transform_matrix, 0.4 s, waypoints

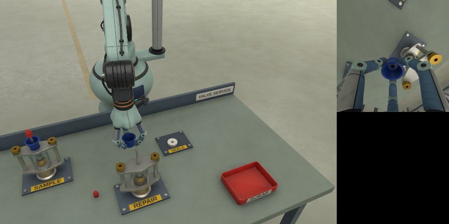R 519 -122 976, 1 0 -100, 100 -2 1, 28, tips 0 -23 145, 19 11 145, -18 10 145. Base. Camera 1126 -243 1566, -73 31 -61, 40 92 0
matrix: 0.015 1.000 0.006 0.519 1.000 -0.015 0.001 -0.122 0.001 0.006 -1.000 0.976; gripper: 0.028; thumb: 0.000 -0.023 0.145; index: 0.019 0.011 0.145; middle: -0.018 0.010 0.145
base: 0.000 0.000 0.000

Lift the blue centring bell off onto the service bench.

matrix: 0.016 1.000 0.006 0.499 1.000 -0.016 0.001 -0.123 0.001 0.006 -1.000 0.879; gripper: 0.013; thumb: 0.000 -0.017 0.143; index: 0.011 0.006 0.142; middle: -0.011 0.006 0.142
